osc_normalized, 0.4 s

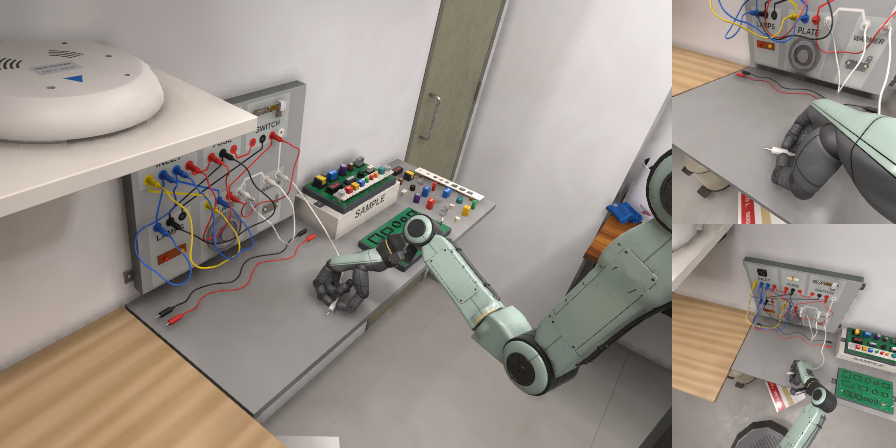R 490 292 -2, -34 34 -87, 71 71 0, 1, tips 23 40 128, 24 68 131, 8 52 90, -13 48 80. Base. Camera -302 610 790, 78 -29 -55, -26 -96 13

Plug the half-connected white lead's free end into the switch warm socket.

[0.008, -0.005, 0.096, 0.013, 0.013, -0.028, 0.99, 0.000, 0.038, -0.012, 0.006, -0.031, -0.016, 0.000, -0.007, -0.026, 0.000, 0.000, -0.022, 0.000, 0.000, 0.000]
